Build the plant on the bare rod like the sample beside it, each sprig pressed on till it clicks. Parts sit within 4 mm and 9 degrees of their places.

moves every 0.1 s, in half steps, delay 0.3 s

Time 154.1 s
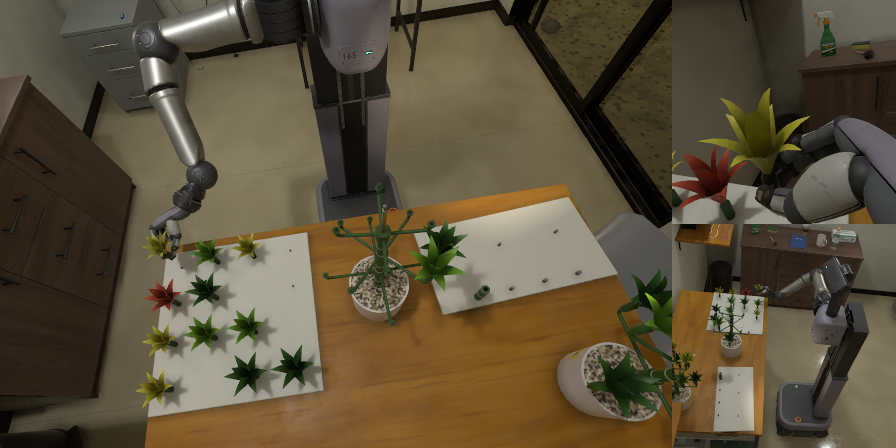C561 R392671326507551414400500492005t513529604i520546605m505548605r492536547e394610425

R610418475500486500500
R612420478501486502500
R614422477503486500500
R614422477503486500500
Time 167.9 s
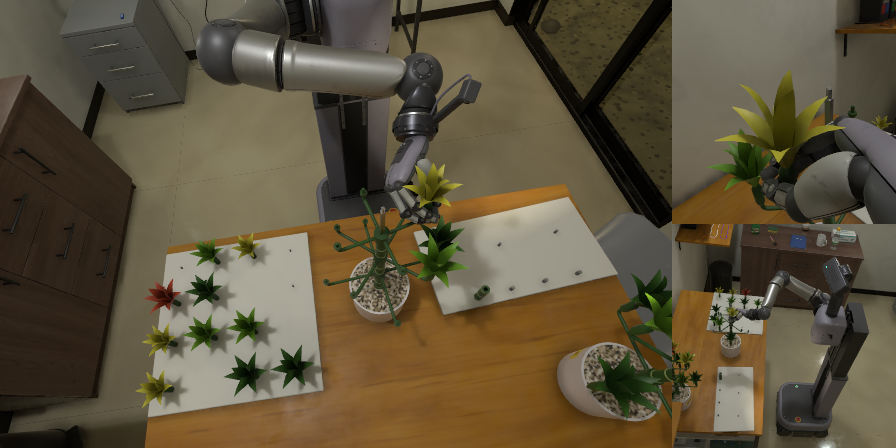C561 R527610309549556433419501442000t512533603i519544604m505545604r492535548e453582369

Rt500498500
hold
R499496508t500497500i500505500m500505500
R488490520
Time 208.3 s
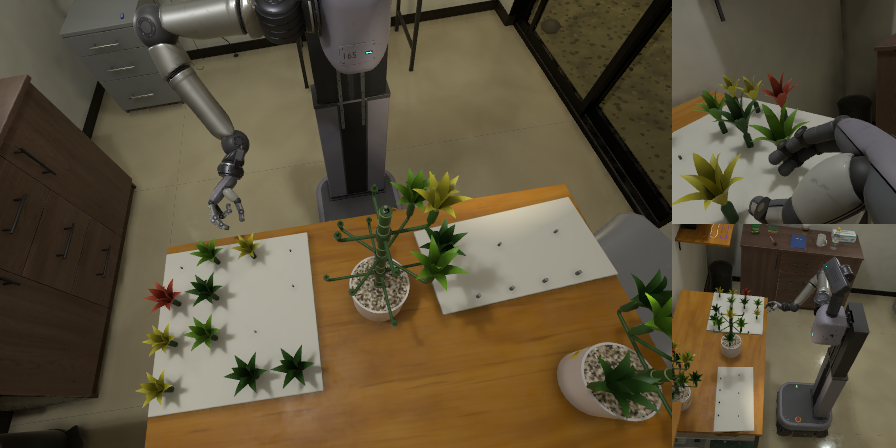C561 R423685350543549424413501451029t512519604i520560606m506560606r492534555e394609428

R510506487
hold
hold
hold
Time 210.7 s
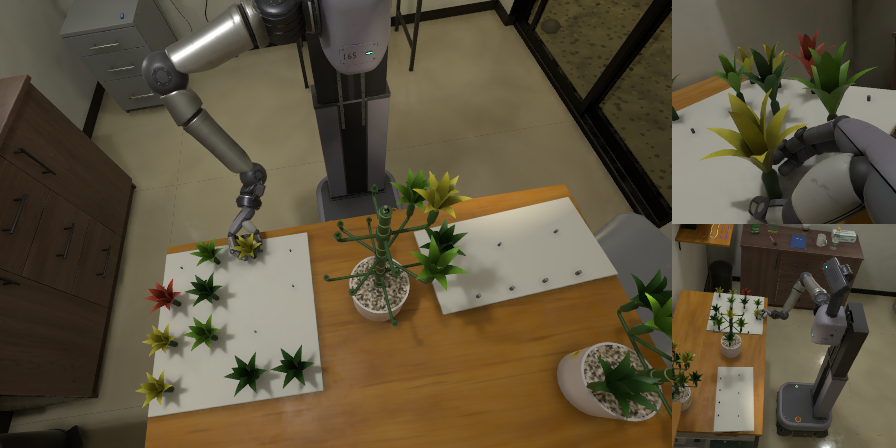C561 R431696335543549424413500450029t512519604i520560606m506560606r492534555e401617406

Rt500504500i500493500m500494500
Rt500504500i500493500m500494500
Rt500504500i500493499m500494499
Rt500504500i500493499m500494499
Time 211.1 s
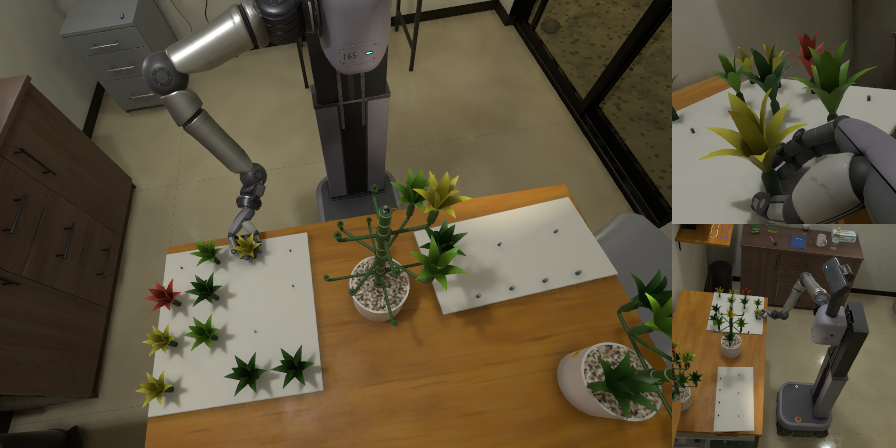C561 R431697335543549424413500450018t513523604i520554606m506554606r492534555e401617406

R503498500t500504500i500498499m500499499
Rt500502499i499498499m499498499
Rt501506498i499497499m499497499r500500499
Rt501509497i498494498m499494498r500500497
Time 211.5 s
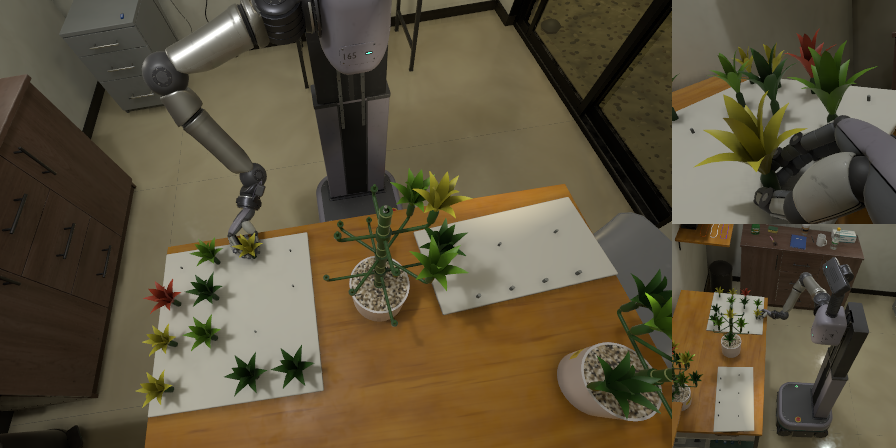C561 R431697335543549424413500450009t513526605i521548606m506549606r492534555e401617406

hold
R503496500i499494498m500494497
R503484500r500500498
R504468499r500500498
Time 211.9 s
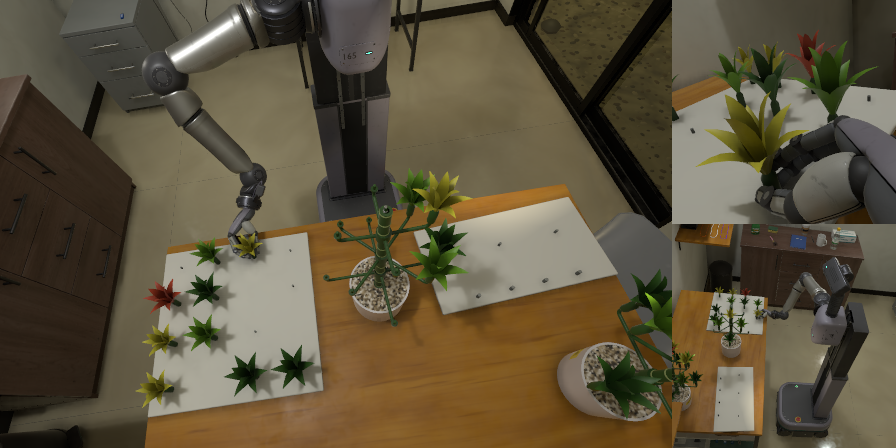C561 R431697335543549424413500450008t513528604i520548606m505549606r492534554e401617406

R519450492502498499500t501509497m500495498r500500498
R536438482502496499500
R558424470500494500500r500500498
R572412459500490500500
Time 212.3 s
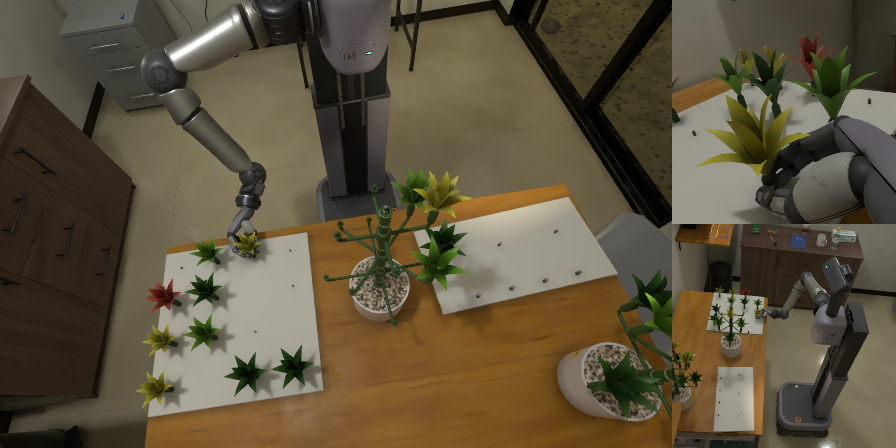C561 R432693334543549425413500450007t513528604i520547605m505548605r492534551e399615409

R581402454500488500500
R583396453500488500500r500501498
R581392454498488501500
R575390453498488501500
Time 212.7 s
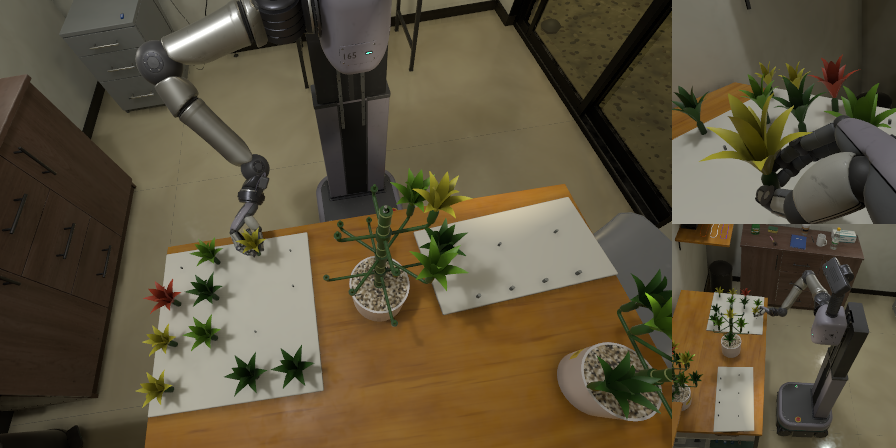C561 R442680329546550427415501447006t513528604i520547605m506548605r492534549e399611410

R571386454500486500500e510480480
R565382457500486500500r500501500e508480481
R560378463500486500500
R556374468500486500500
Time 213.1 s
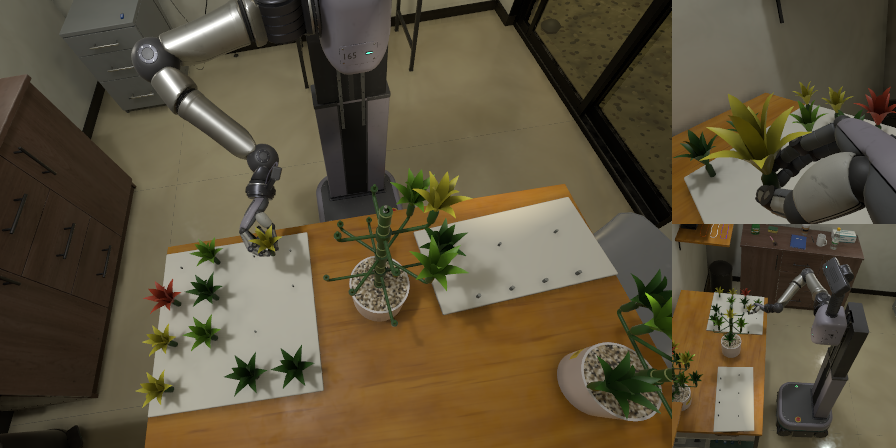C561 R455662321551550430419500441006t513528604i520547605m506548605r492535547e400608406

R557374475500486500500
R560374483500486500500
R568380492500488500500
R578384502500488500500
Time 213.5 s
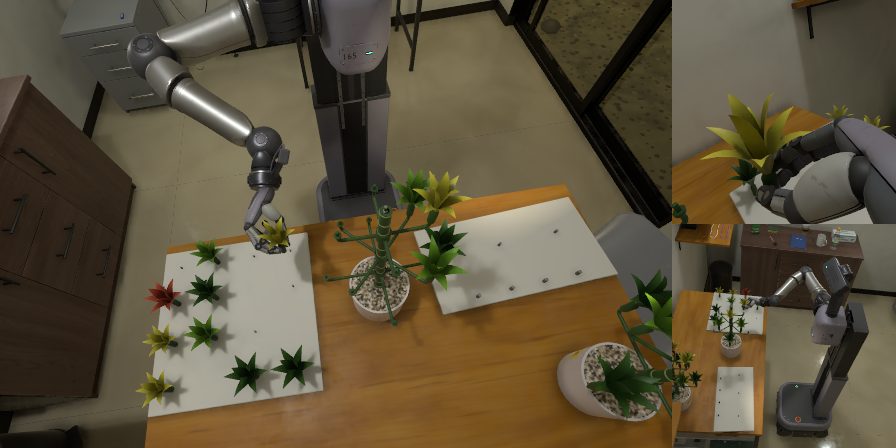C561 R465643315556550434424500435006t513528604i520547605m506548605r492536547e401604403

R588392512498488501500
R594398520498488501500e539454456
R602408529500488500500
R607418536500488500500
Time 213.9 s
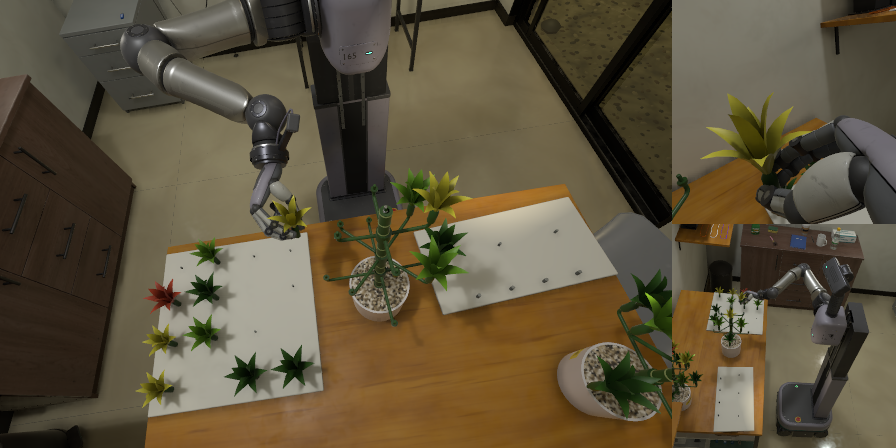C561 R478619313562550440430501429006t513528604i520546605m506548605r492536547e406595396

R613430543499486498500
R617440548499484498500
R620454556500482500500
R623466559500482500500e572460459
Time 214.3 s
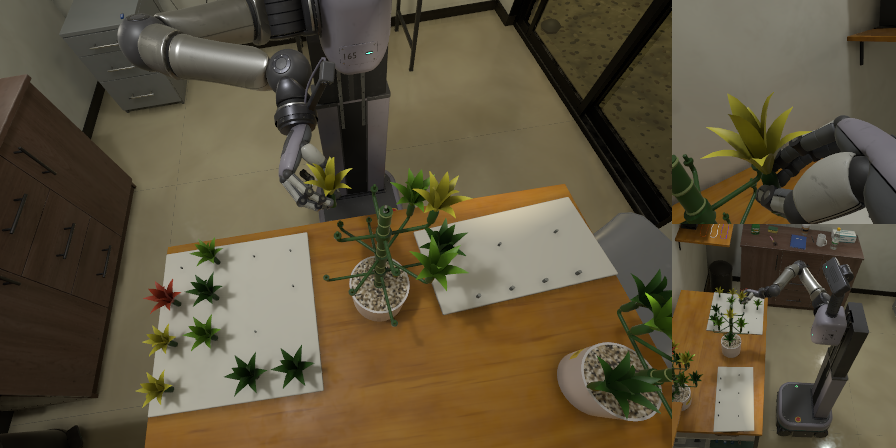C561 R493605317566550444435500424006t513528604i520546605m506548605r492536547e412588390

R623482563500480500500e577468459
R622494564500480500500e582472461
R618502565500480500500e581474467
R612508565500482500500e586478470
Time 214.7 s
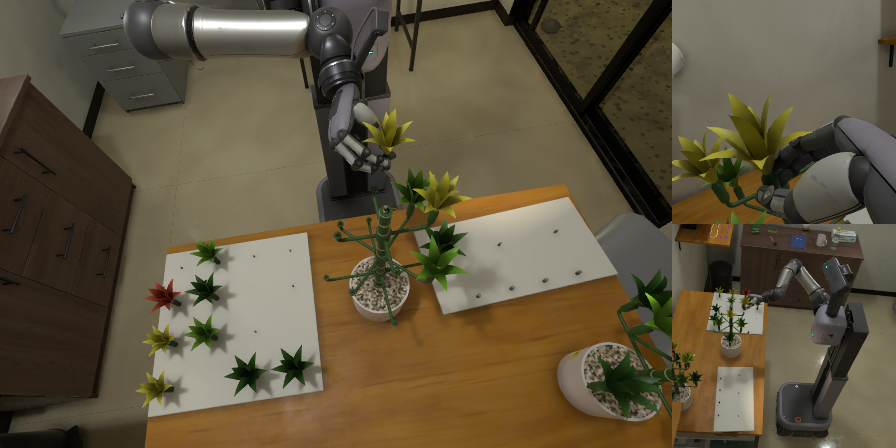C561 R517596328572550451444500417006t513528604i520547605m506548605r492536547e427578381

R597510556500484500500e575486476
R575512543500488500500
R545506525500492500500
hold
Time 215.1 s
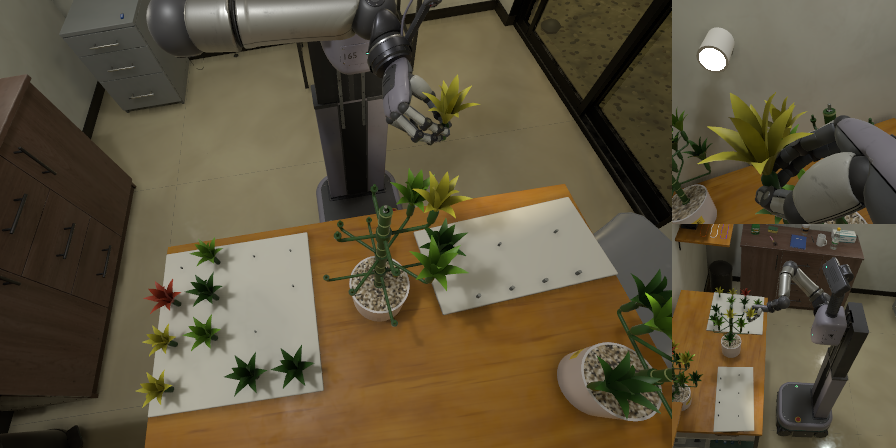C561 R537596339577550460453500412007t513528604i520547605m506548605r492536547e442574376

hold
hold
hold
R501500502
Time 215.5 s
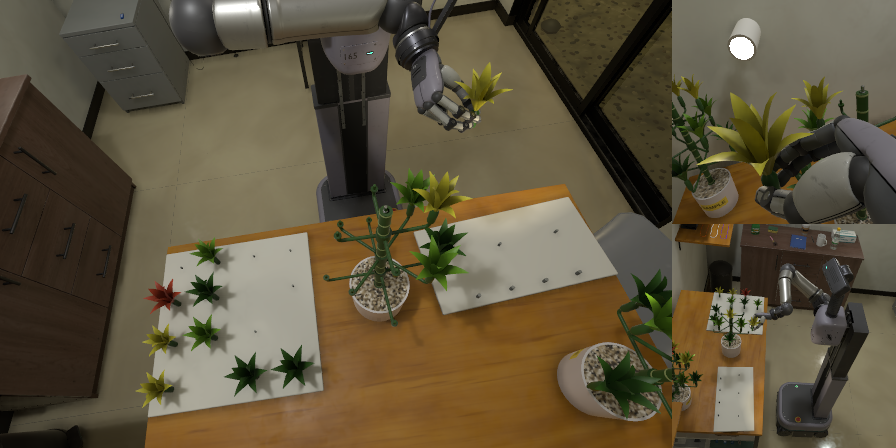C561 R545598343578550463457500410007t513527604i520547605m506548605r492536547e447573375

hold
R500500503
hold
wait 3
B500494500
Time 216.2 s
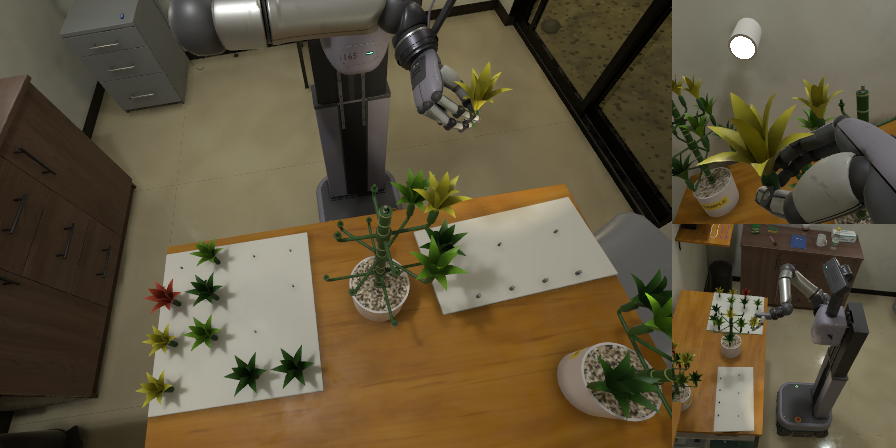C561 R545598344579550463458500409007t513527604i520547605m506548605r492536547e446573375

B500483500
B500470500
B501459500
B501449501
B501441501
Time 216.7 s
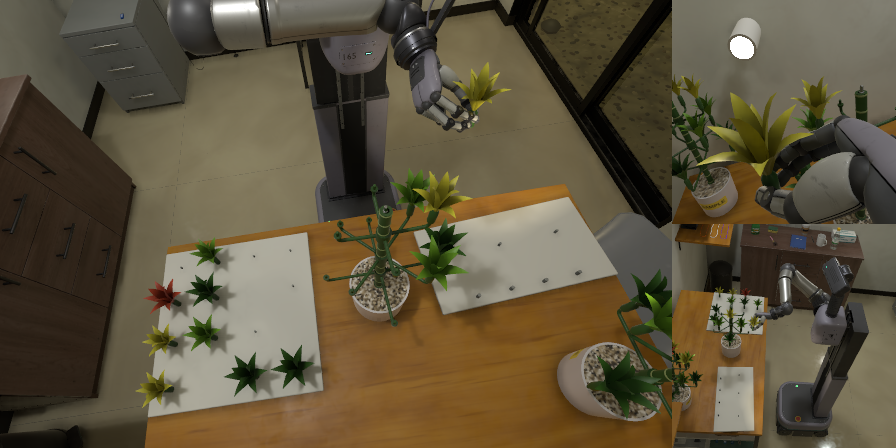C561 R542598343578550463458500409007t513527604i520547605m506548605r492536547e440573374

B500436501
B501433500
B501432500
R501500502 B501434500
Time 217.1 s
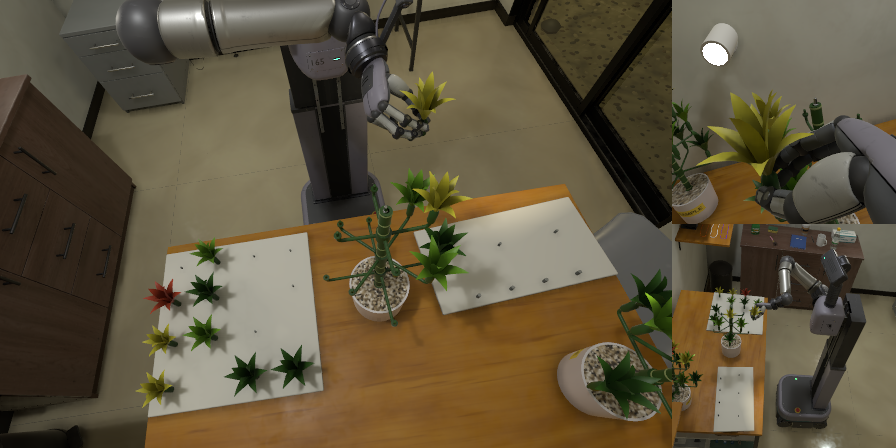C561 R523598340578550463458500409007t513527604i520547605m506548605r492536547e424573371

B501439501
B501446501
B500455501
B500465500
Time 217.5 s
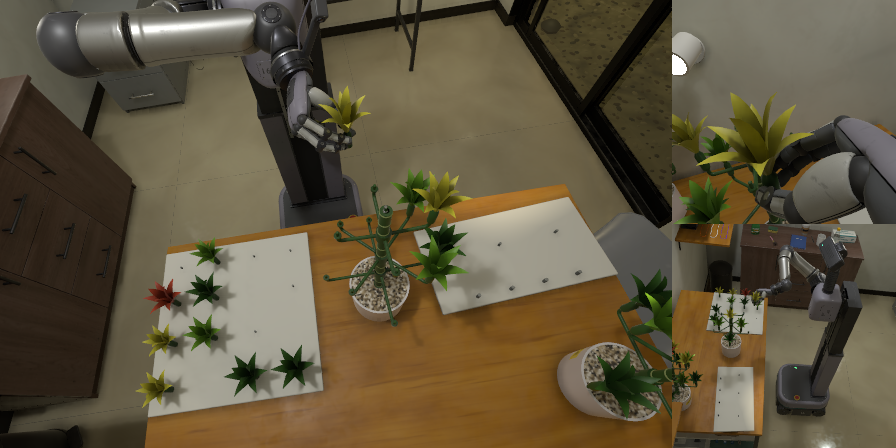C561 R491598336579550464458500409007t513527604i520547605m506548605r492536547e390573366

B500477500
B500489500
hold
hold
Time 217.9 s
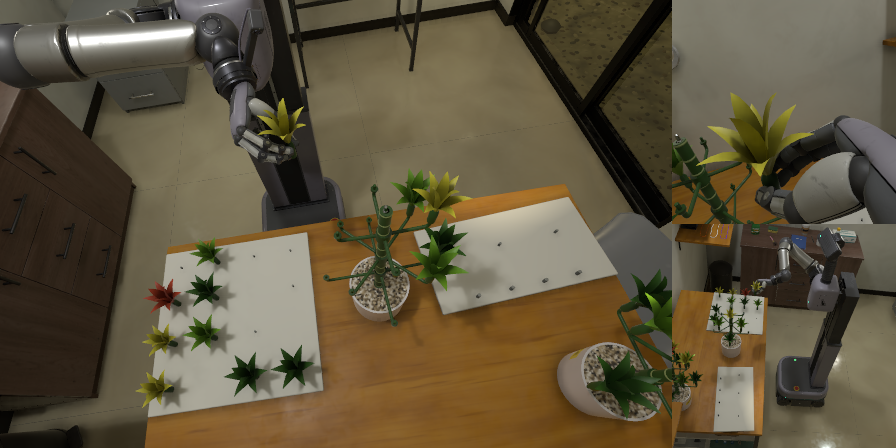C561 R473598333579550464458500409007t513527604i520547605m506548605r492536547e375573364

hold
hold
hold
hold
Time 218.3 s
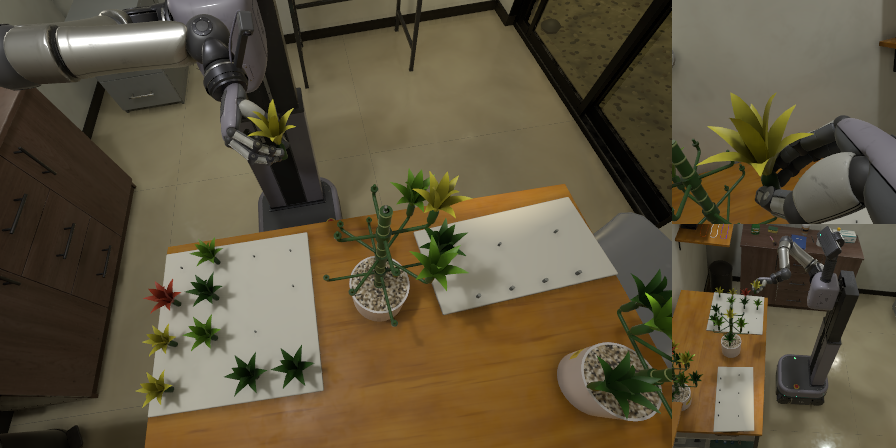C561 R473598333579550464458500409007t513527604i520547605m506548605r492536547e374573364

hold
R523500494500496500500
R544502485501490502500
R575506472505484503500
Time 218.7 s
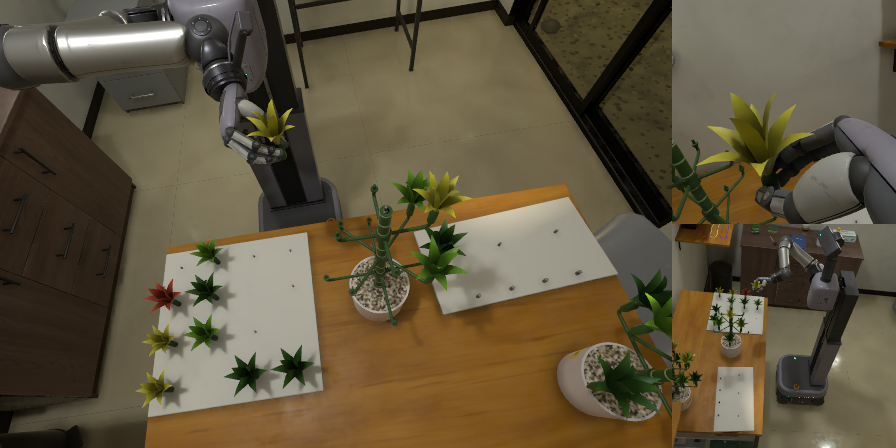C561 R472598333579550464458500409007t513527604i520547605m506548605r492536547e374573364

R597508465507480505500
R609512460508480504500
R607514462507484505500
R586514468505488503500
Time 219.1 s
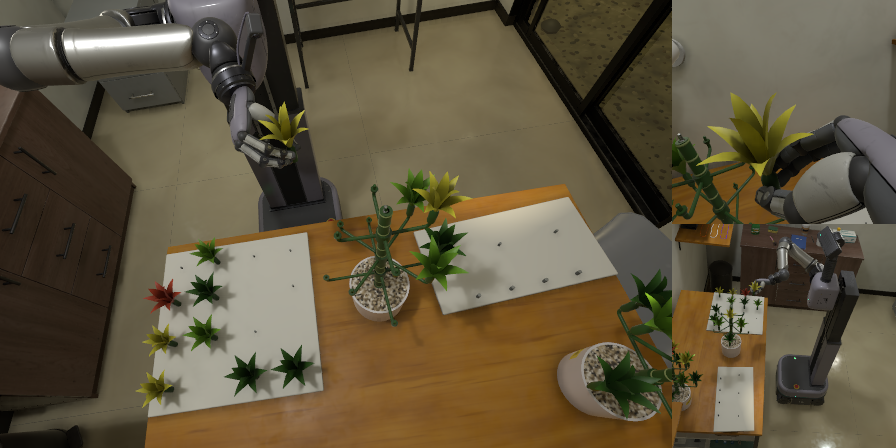C561 R481598330580551470464501407007t513527604i520547605m506548605r492536547e382574362

R562514479
R535508490
hold
hold
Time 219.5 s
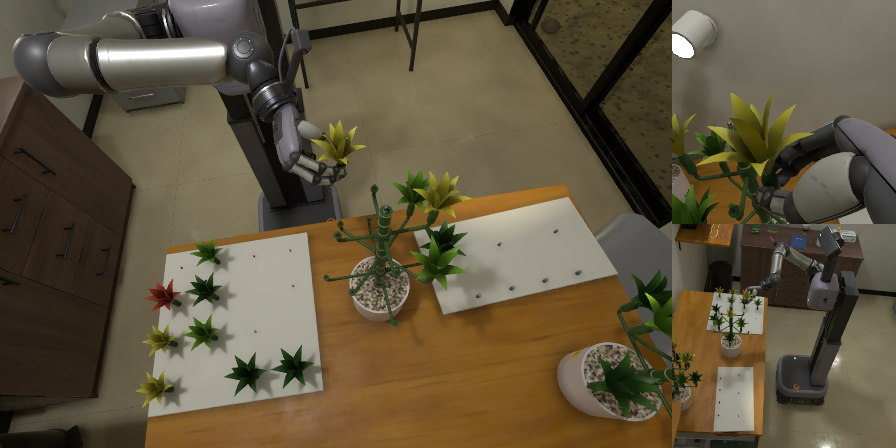C561 R498601324581555479473504404007t513527604i520547605m506548605r492536547e395576360

hold
hold
hold
hold
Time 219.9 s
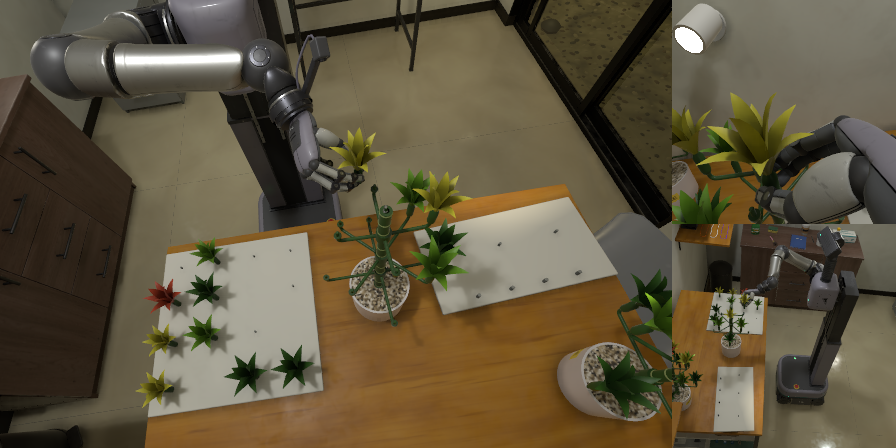C561 R501602323581555480473505404007t513527604i520547605m506548605r492536547e397577360

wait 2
R511500504498500501500e510508497
R522504505497500502500
R531508507494500502500
R529510505494500502500
R524510504
R515510503
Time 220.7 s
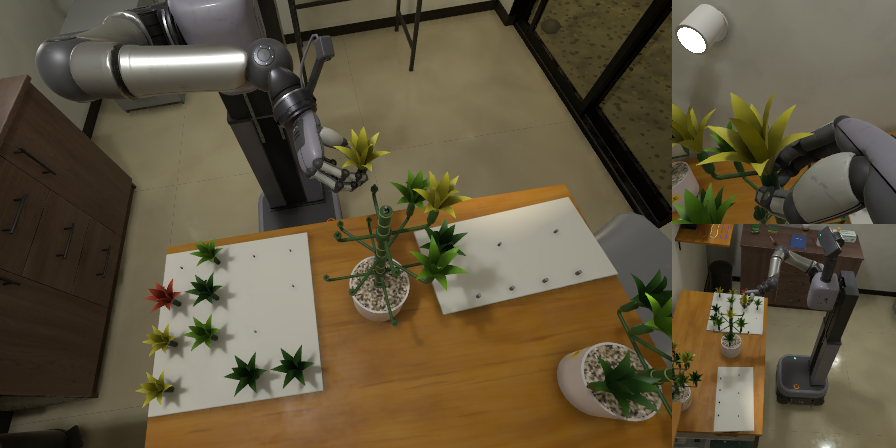C561 R504602323581555479473503404007t513527604i520547605m506548605r492536547e400578360

hold
R502502503
hold
hold
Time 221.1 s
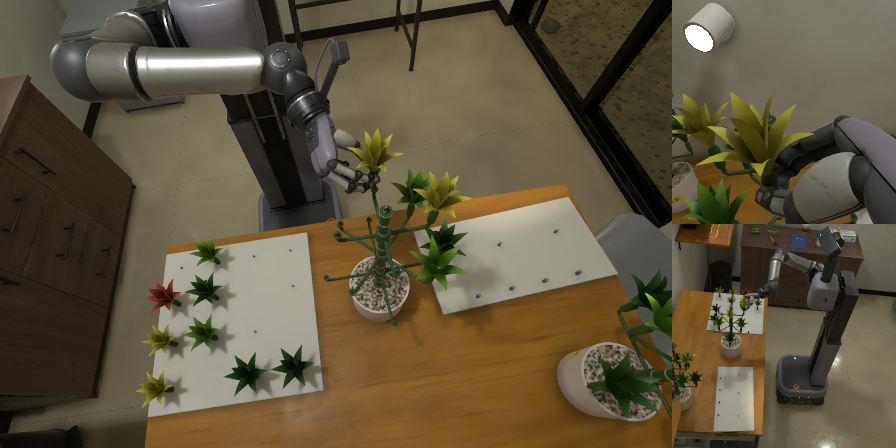C561 R507604323581555478473501404007t513527604i520547605m506548605r492536547e403578360

hold
R501502502498500501500
R503506500
R503508500
R501510502
R500510503
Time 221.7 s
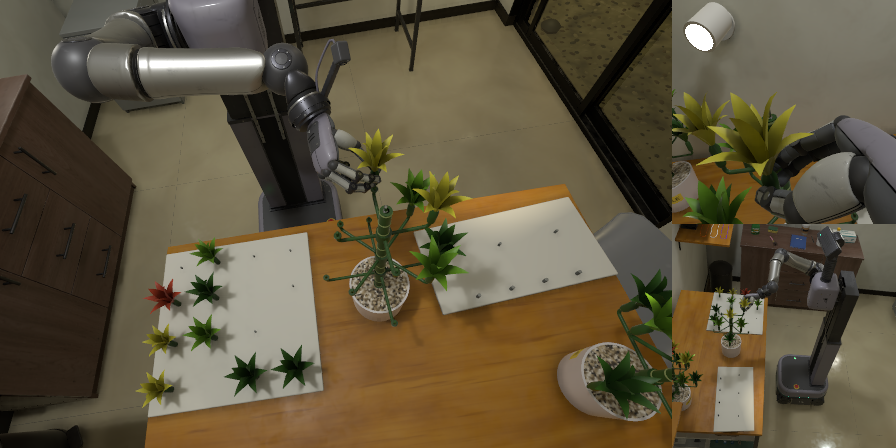C561 R507605324580555478473501404007t513527604i520547605m506548605r492536547e404579360

R500510503
R500510503
R500510503
hold
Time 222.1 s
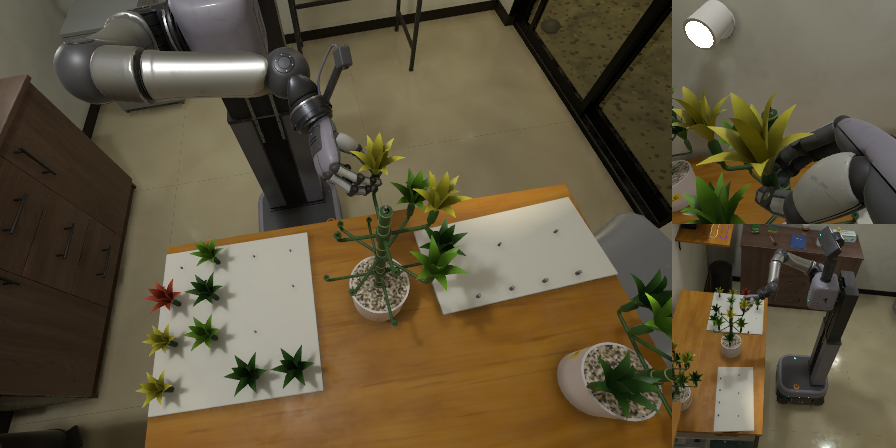C561 R507606324580555478473500404007t513527604i520547605m506548605r492536547e404579360

hold
hold
R501510504t501512497i499494498
R499518506t501518494i498491497m499492497
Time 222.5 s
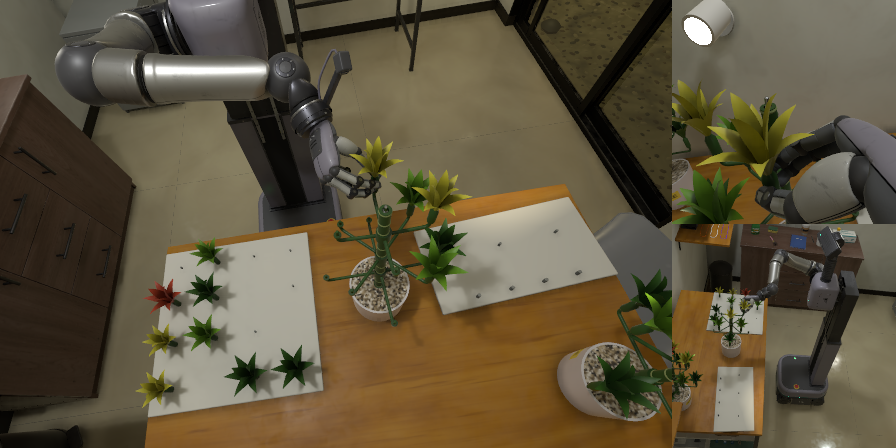C561 R507608324580555478473500404007t513527604i520547605m506548605r492536547e404580359

R501524507t502519493i498491496m499492496
R501524507t501519493i497490496m499491496
R504528505m499490496
R505524503
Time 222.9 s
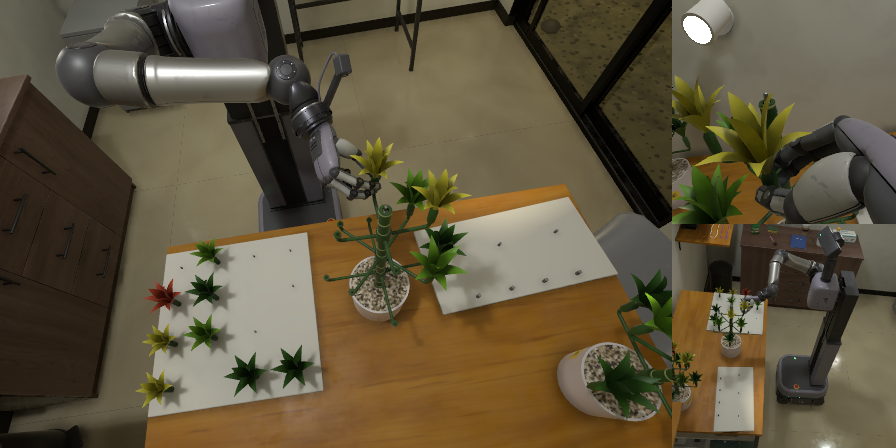C561 R507610324581555478473500404006t513529604i521547605m505549605r492536547e404580359

R504522505
hold
Rt499517493m500488494
hold
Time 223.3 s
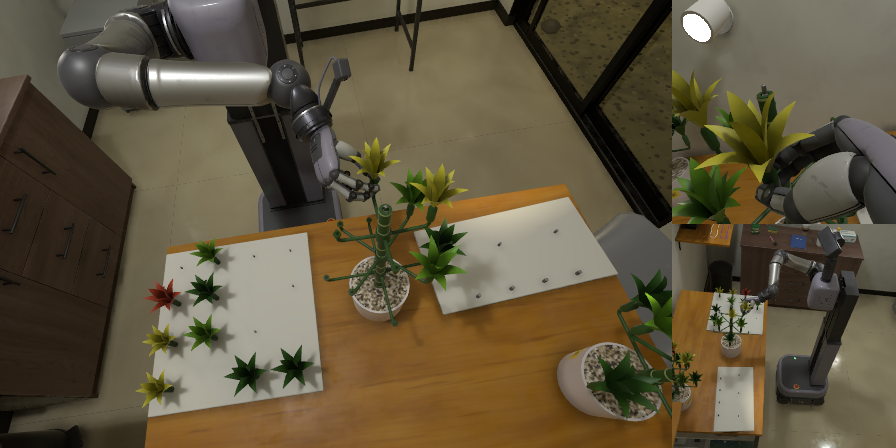C561 R507611325581554477473500404006t514529604i520547605m505550606r492536547e404581359

hold
hold
hold
hold
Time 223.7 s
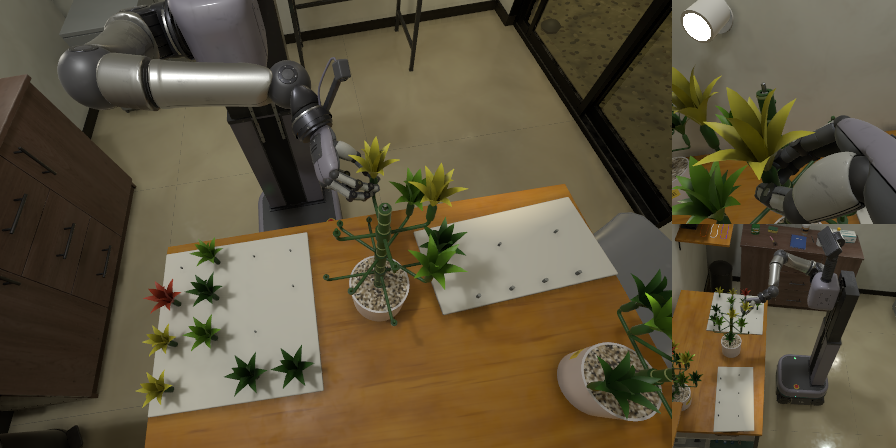C561 R507612325581554477473500404006t514529604i520547605m506550606r492536547e404581359

hold
hold
Rt497517494
hold
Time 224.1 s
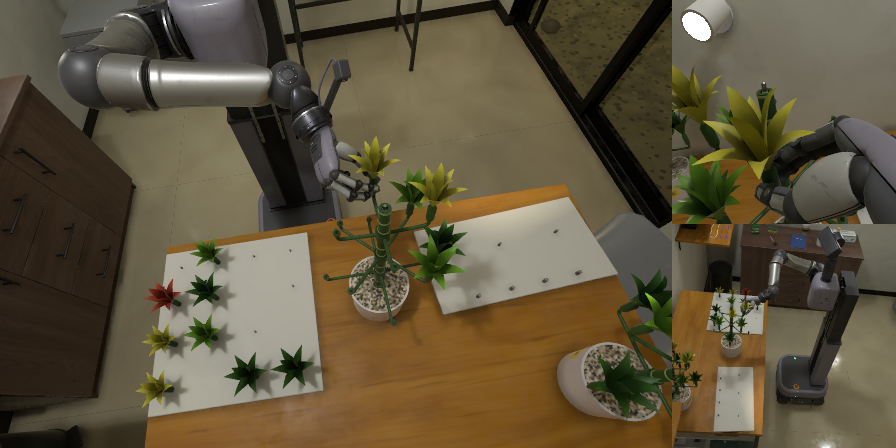C561 R507612325581554477473500404006t515529604i520547605m507550605r492536547e404581359

hold
hold
hold
hold
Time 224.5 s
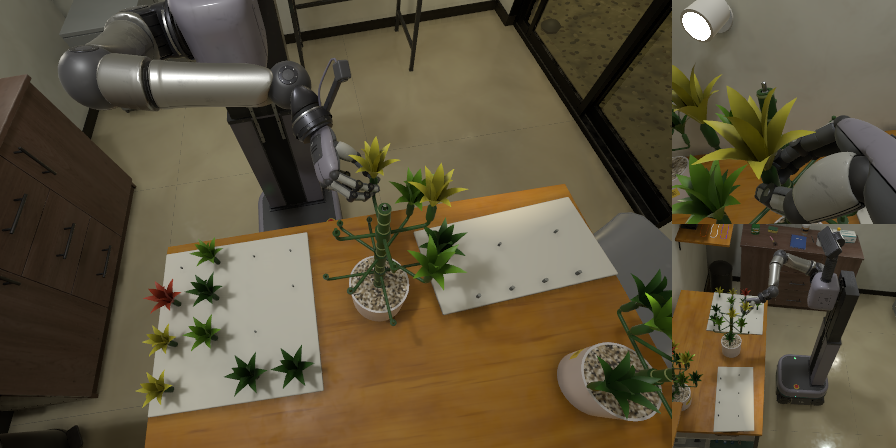C561 R507612325581555477473500404006t513529604i520547605m507549605r492536547e404581359

hold
hold
hold
hold
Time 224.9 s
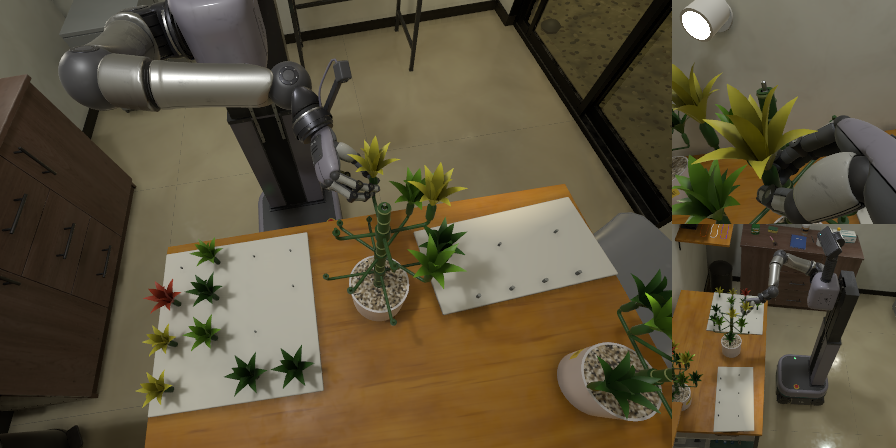C561 R507612325581555477473500404006t512529604i520546605m506549605r492536547e404582359

hold
hold
hold
hold
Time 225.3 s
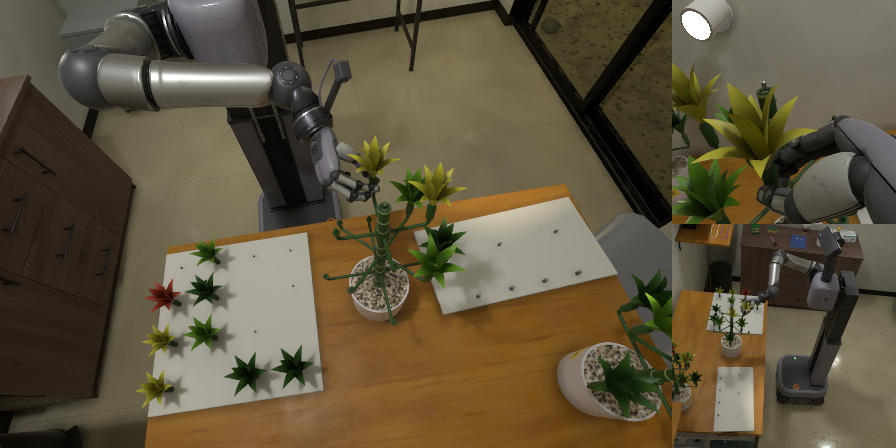C561 R507612325581555477473500404005t512529604i520546605m506549605r492536547e404581359

hold
hold
hold
hold
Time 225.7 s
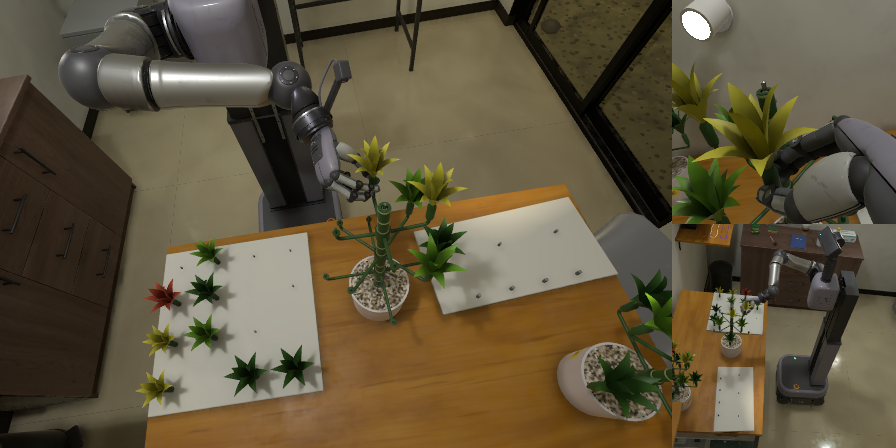C561 R507612325581555477473500404005t512529604i520546605m506549605r492536547e404581359

Rt501518493m498490496
hold
hold
hold
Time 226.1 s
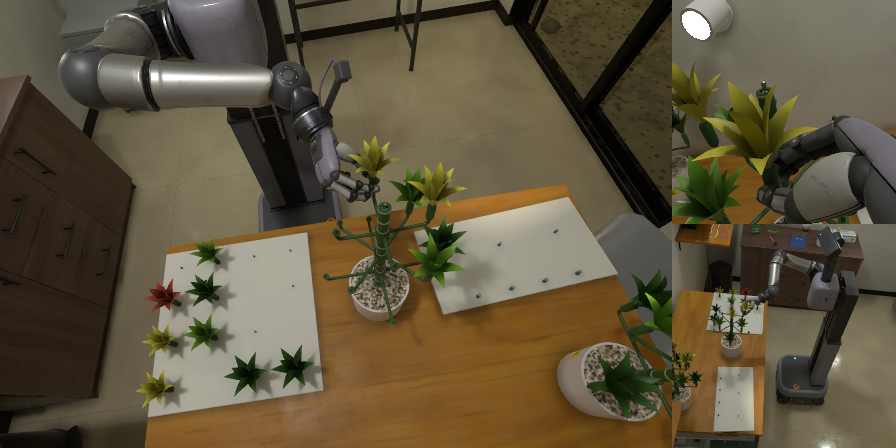C561 R507612325581555477473500404005t512529604i520546605m506549605r492536547e404582359

hold
hold
R503508500
R500494497
R499482493t500513496i499493498m500492497
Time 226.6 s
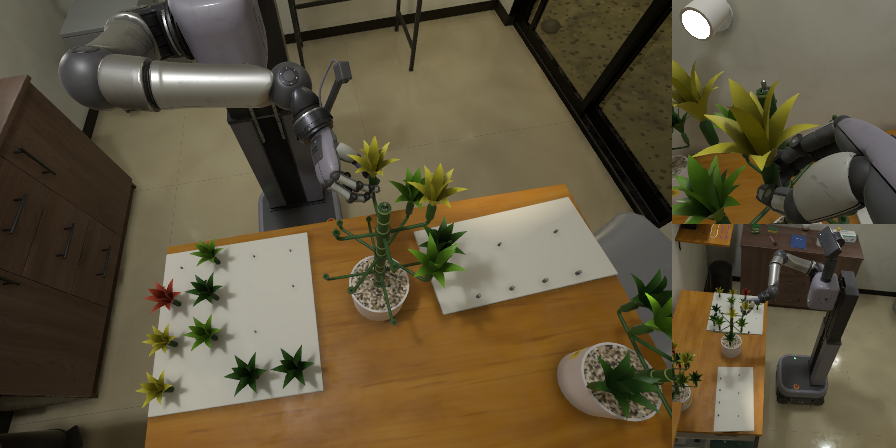C561 R507613325581555477473500404005t513529604i520546605m505549605r492536547e404582359

R499480496t500504499i500498499m500497499
Rt500499500i500501500m500501500
Rt500498500i500502500m500503500
Rt500497500i500503500m500504500
Rt500496500i500503500m500504500
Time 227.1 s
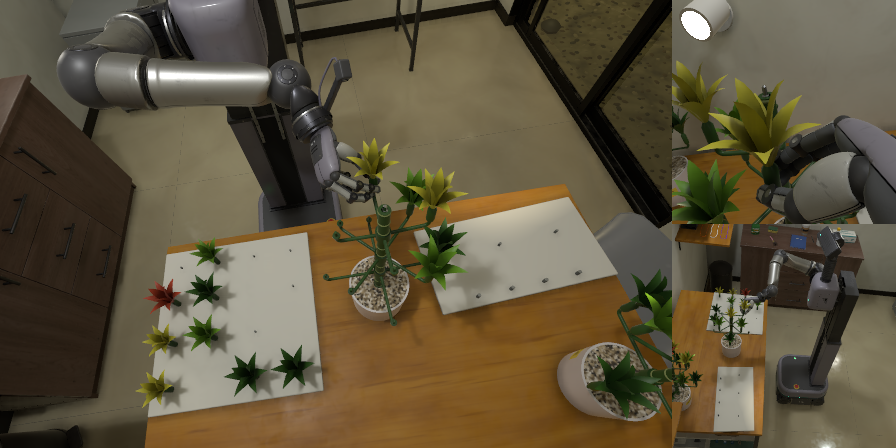C561 R507610324580555478473501404007t513528604i520547606m505549605r492536547e404580359

Rt500496500i500507500m500504500r500499504
hold
Rr500499505
Rr500499504
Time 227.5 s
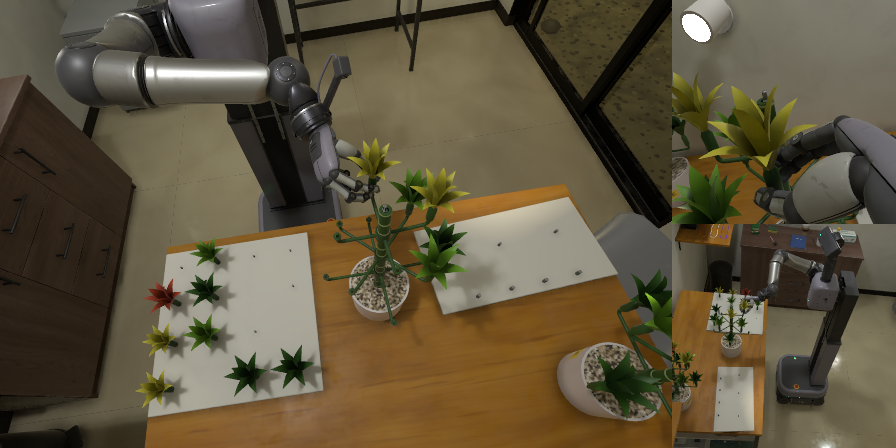C561 R507610324580555478473501404013t513526604i520550606m505553605r492536547e403580359

R498498501t500496500i500504500m500504500r500499504
R485494504t500495501i500504500m500505500
R466488509m500504500
R442486510t500498500
